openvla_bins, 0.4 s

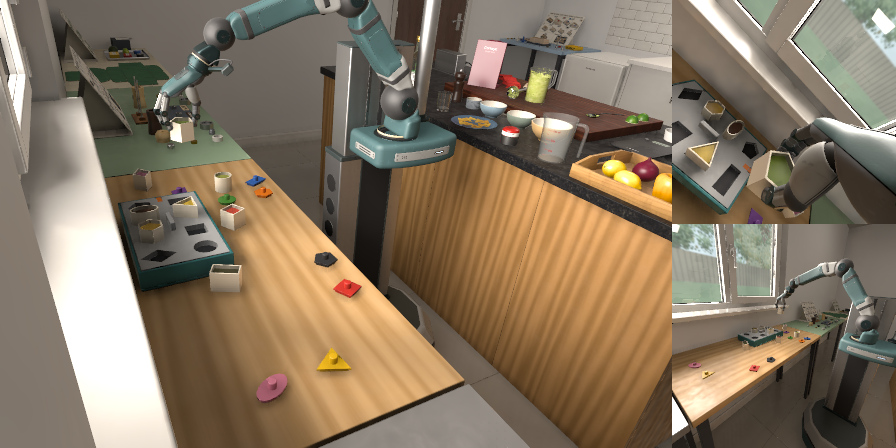R -390 -254 1220, -7 86 51, -88 18 -43, 45, tips 15 16 124, 24 76 125, 7 76 125. Base. Camera 643, 5 -87 -48

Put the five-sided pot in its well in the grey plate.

89 180 127 126 128 126 79 128 128 128 128 128 128 128 128 128 128 128 128
